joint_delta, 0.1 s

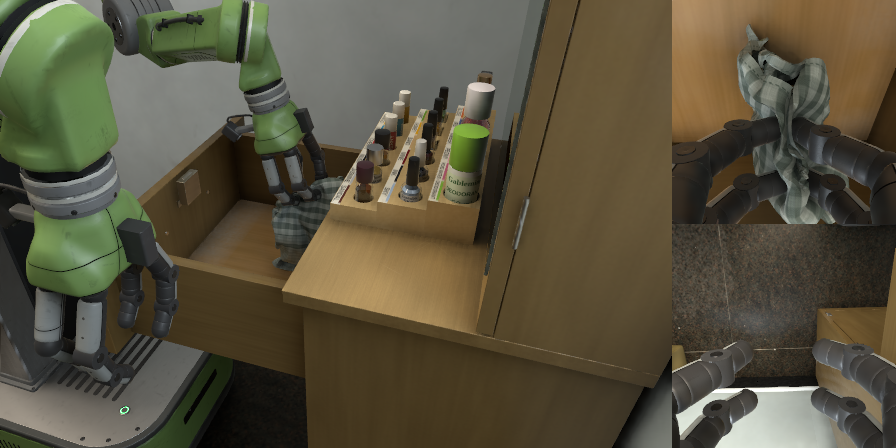R joints 24 -13 61 66 118 151 4, 453 -362 212, 0 0 -100, 0 100 0, 37, tips 19 -27 147, 18 27 147, -18 26 147, -18 -27 146. L joints -29 -17 43 79 24 -111 -26, 475 33 134, 31 5 -95, -1 100 5, 2, tips 19 10 145, 18 -8 145, -18 -3 140, -18 13 145. Torso joints 622. Base. Camera 725 -613 564, -24 78 -57, 95 30 1

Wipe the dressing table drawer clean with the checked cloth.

R500500499501501499501501t500500500i500500500m500500500r500500500 L497494494512472521491498t500474484i500536475m500527483r500462475 B500500500
